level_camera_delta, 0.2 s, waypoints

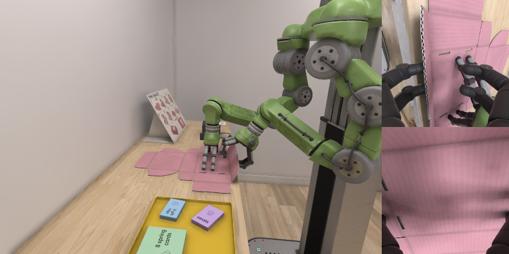R 94 423 947, -2 100 0, -19 -1 -98, 126, tips 19 -102 127, 18 103 128, -18 102 129, -18 -103 128. L 159 367 836, -54 84 7, -83 -55 10, 50, tips 18 31 131, 18 -35 132, -18 -34 132, -18 31 131. Base. Camera 418, 0 26 96, 100 -1 0

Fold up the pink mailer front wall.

R505513502501500498500t500501501i500497502m500500500r500502501 L478490503499500499485t500500501i500507498m500507498r500499500 B500500500
